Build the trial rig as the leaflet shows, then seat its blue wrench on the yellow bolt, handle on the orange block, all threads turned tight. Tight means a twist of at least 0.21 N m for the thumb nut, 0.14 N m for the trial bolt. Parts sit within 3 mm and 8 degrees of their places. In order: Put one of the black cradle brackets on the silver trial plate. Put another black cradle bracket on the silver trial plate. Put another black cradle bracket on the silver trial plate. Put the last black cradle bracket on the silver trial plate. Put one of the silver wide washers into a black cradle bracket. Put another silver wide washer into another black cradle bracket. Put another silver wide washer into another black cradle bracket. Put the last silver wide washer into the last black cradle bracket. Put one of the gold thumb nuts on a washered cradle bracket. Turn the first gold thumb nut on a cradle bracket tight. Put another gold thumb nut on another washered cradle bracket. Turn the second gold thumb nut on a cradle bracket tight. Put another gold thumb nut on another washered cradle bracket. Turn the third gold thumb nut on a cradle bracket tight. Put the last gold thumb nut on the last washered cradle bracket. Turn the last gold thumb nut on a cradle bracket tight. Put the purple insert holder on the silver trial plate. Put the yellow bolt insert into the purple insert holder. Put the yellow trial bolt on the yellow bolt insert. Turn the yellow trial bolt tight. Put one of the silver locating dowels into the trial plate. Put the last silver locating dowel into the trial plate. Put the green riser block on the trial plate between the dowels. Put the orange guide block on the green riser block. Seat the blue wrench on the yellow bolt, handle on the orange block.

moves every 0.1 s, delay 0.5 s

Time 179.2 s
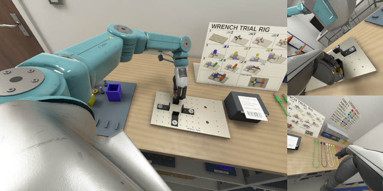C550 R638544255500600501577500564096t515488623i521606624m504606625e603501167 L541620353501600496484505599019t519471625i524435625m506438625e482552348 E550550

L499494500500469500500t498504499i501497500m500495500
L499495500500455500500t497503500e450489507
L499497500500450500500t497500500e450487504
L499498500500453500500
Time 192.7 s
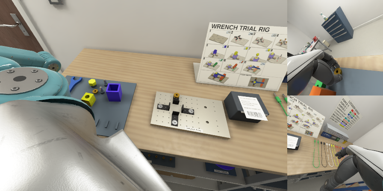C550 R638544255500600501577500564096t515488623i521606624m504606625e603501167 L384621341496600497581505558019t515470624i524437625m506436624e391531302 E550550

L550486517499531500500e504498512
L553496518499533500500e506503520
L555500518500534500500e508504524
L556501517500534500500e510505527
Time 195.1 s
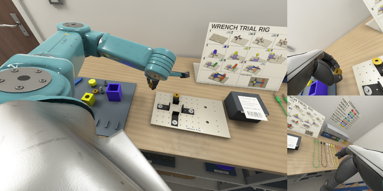C550 R638544255500600500577500564096t515488623i521606624m504606625e603501167 L517601348499600505515505401019t515470624i524437625m506436624e455551351 E550550

L540524480500504499500e546493482
L525534487
L511534494
L503525499
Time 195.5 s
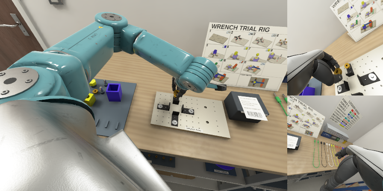C550 R638544255500600500577500564096t515488623i521606624m504606625e603501167 L542602337499600505504505400019t515470624i524437625m506436624e484541349 E550550

L500513500
hold
L500500500500501500500
Lt501478492m500509497
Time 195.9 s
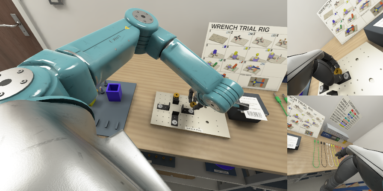C550 R638544255500600501577500564096t515488623i521606624m504606625e603501167 L554614331499600505500505400019t515470624i524437625m506436624e498543343 E550550

hold
hold
hold
Le499504500
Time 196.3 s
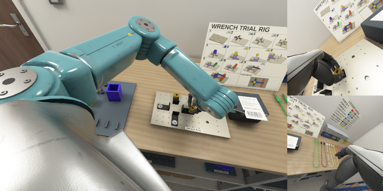C550 R638544255500600501577500564096t515488623i521606624m504606625e603501167 L555617331500600505500505400019t515470624i524437625m506436624e498546342 E550550

Le494515501
Le491523501
Lt503480493m500510496e490526500
Le491526498
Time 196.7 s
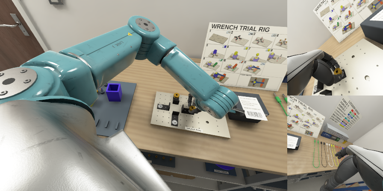C550 R638544255500600501577500564096t515488623i521606624m504606625e603501167 L555617331500600505499505400019t514470624i524437625m506436625e498546342 E550550

hold
hold
hold
L500502500
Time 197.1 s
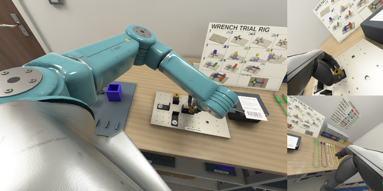C550 R638544255500600501577500564096t515488623i521606624m504606625e603501167 L555617331500600505499505400019t514470624i524437625m506436625e495554343 E550550

L500504500
L500504500
L500503500
hold
L500501500
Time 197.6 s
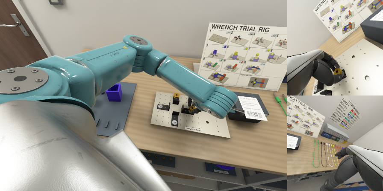C550 R638544255500600501577500564096t515488623i521606624m504606625e603501167 L555617332500600505499505400019t514470624i524437625m506436625e494558342 E550550

hold
hold
L500501500500512500500t504479493
L500501500500526500500
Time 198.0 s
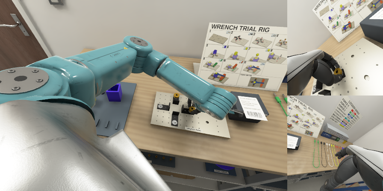C550 R638544255500600501577500564096t515488623i521606624m504606625e603501167 L555619332500600505499505400019t514470624i524437625m506436625e494558342 E550550

L500501500500541500500
L500501501499552500500
L500501500499558500500e449481517
L500501500500559499500
L500501500500556499500e461480508
L500502499499551500500
